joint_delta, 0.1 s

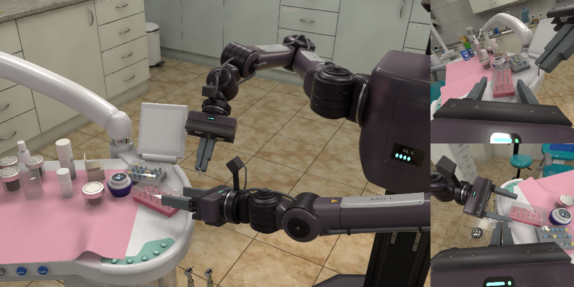R joints 92 145 -77 140 -49 21 80, 330 -430 74, 75 18 -63, 29 -95 7, 2. L joints 89 -19 -111 65 9 4 78, 413 -436 40, 3 -98 -19, -95 4 -31, 66. Torso joints 551. Camera 1020 26 611, -74 -45 -50, -52 85 0

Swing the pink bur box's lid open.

R500500500500500500500501 L503499500499497499499496
